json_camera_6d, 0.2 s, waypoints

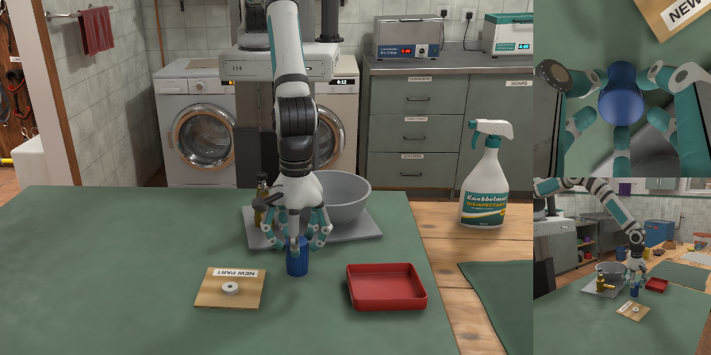R 60 124 924, 4 91 41, 14 -41 90, 52, tips 0 -35 147, 33 -10 147, 20 28 146, -20 27 147, -33 -11 146. Base. Camera 568, -4 -91 -41
{"arm": {"position": [0.060, 0.124, 0.924], "rotation": [-0.989, -0.023, 0.148, 0.145, -0.410, 0.901], "gripper": 0.052, "thumb": [0.000, -0.035, 0.147], "index": [0.033, -0.010, 0.147], "middle": [0.020, 0.028, 0.146], "ring": [-0.020, 0.027, 0.147], "little": [-0.033, -0.011, 0.146]}, "base": [0.000, 0.000, 0.000]}

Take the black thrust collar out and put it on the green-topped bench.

{"arm": {"position": [0.056, 0.098, 0.919], "rotation": [-0.989, -0.024, 0.148, 0.145, -0.411, 0.900], "gripper": 0.053, "thumb": [0.000, -0.035, 0.147], "index": [0.033, -0.011, 0.147], "middle": [0.020, 0.027, 0.146], "ring": [-0.020, 0.027, 0.147], "little": [-0.032, -0.011, 0.147]}, "base": [0.000, 0.000, 0.000]}
